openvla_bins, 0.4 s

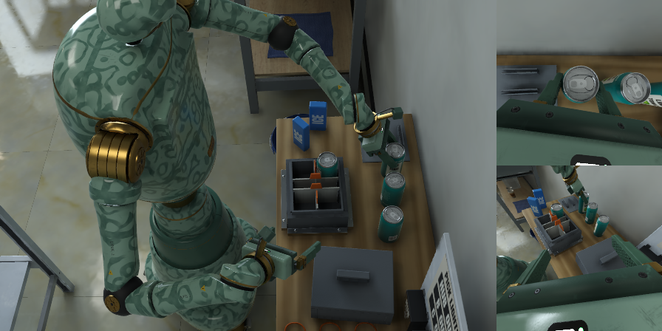R 100 167 1245, 58 -31 75, 81 20 -55, 110. L 407 -31 1546, 64 55 53, -26 81 -53, 57. Base. Camera 1397, -10 -56 -82

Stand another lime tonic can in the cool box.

128 128 128 128 128 128 255 101 111 79 128 124 123 110 128 128 128
